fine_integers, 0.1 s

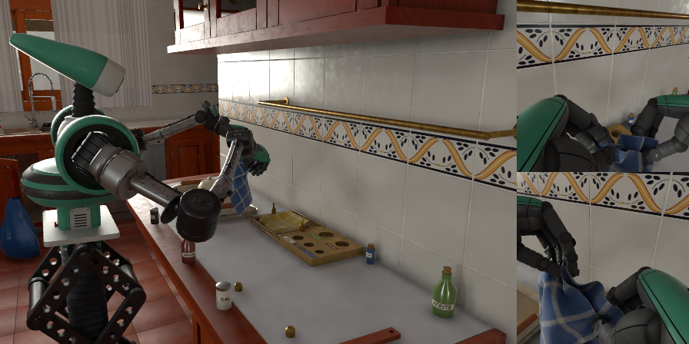R 508 -42 270, 1 62 -78, 96 21 18, 0, tips 18 50 120, 22 59 127, 4 48 123, -13 47 122, -27 50 110. L 520 26 313, -9 -71 -70, -91 34 -23, 0, tips 19 -49 120, 22 -61 127, 5 -50 123, -13 -50 122, -27 -51 109. Base. Camera -87 -1312 591, 43 87 -23, 90 -45 -1
50786,-4179,27020,-15988,-21149,-7499,0,1849,5023,12017,2195,5945,12721,415,4778,12259,-1263,4725,12184,-2741,4959,10960,51969,2560,31318,13399,-21363,8157,0,1862,-4915,12048,2158,-6141,12702,472,-5029,12307,-1266,-4969,12158,-2715,-5110,10949,0,0,0

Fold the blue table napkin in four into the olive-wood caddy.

50335,-4132,26236,-14996,-20231,-7633,0,2000,7462,10508,1900,3262,11572,468,4280,11969,-1263,4720,12185,-2735,4956,10960,51756,2259,31255,13129,-21865,7142,0,1992,-7439,10488,1945,-3492,11587,470,-4470,11991,-1266,-4963,12158,-2719,-5104,10949,1,-3,-1
